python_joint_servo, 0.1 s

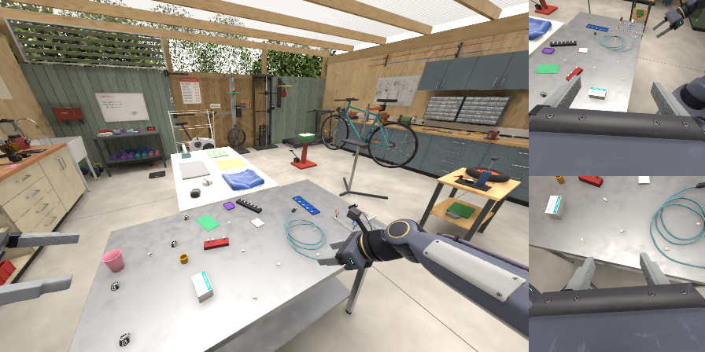R joints -7 -3 -12 111 21 45 114, 448 -198 252, 49 50 -72, 71 -71 -1, 70. L joints -13 -28 -38 90 27 90 102, 287 352 426, 57 -69 -44, -78 -63 0, 110. Torso joints 495. Base. Camera 62 -2 692, 91 0 -42, 0 -100 0
right.servo_j([-0.130, -0.050, -0.210, 1.938, 0.359, 0.780, 1.982])
right.gripper.move(0.070)
left.servo_j([-0.229, -0.489, -0.668, 1.570, 0.475, 1.572, 1.783])
left.gripper.move(0.110)
torso.move(0.495)
base.move(0.000, 0.000, 0.000)

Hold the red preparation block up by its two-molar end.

right.servo_j([-0.131, -0.050, -0.209, 1.938, 0.357, 0.780, 1.986])
left.servo_j([-0.231, -0.488, -0.671, 1.569, 0.476, 1.573, 1.782])
base.move(-0.006, 0.054, -0.070)
